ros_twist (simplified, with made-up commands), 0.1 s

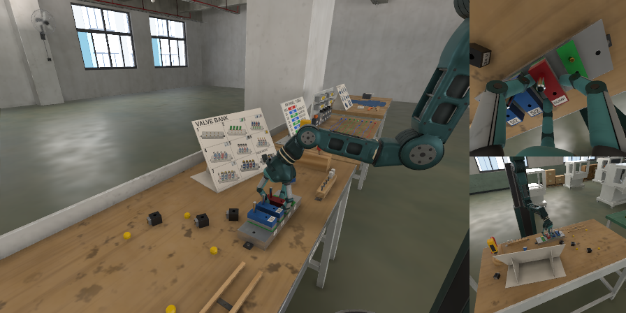R 454 91 60, 2 -4 -100, -90 -44 0, 48, tips 0 -32 153, 27 16 153, -29 17 153. Base. Camera 223 733 493, 49 -79 -38, -85 -53 1

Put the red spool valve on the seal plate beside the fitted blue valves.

twist: {linear: {x: -0.002, y: -0.002, z: 0.097}, angular: {x: 0.00, y: 0.00, z: 0.00}}
gripper: {position: 0.049}
thumb: {thumb_x: 0.000, thumb_y: 0.000, thumb_z: 0.000}
index: {index_x: 0.000, index_y: 0.000, index_z: 0.000}
middle: {middle_x: 0.000, middle_y: 0.000, middle_z: 0.000}
cmd_vel: {linear: {x: 0.000, y: 0.000}, angular: {z: 0.00}}
